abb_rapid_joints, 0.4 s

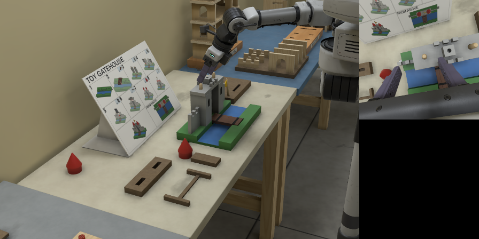R joints 74 104 -82 123 -92 68 43, 726 -50 225, 45 9 -89, 19 -98 0, 72. Torso joints 666. Base. Camera -174 1211 839, 56 -69 -45, -79 -62 -4
MoveAbsJ [74.0,104.0,-81.7,123.4,-92.1,68.2,42.8], vmax, fine, tool0;
g_MoveTo 72.0;
Set_torso [666.4];
Set_base [0.0,0.0,0.0];

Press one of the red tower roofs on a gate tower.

MoveAbsJ [63.9,105.4,-85.6,130.0,-99.5,68.2,60.8], vmax, fine, tool0;
Set_base [0.0,-0.2,0.0];
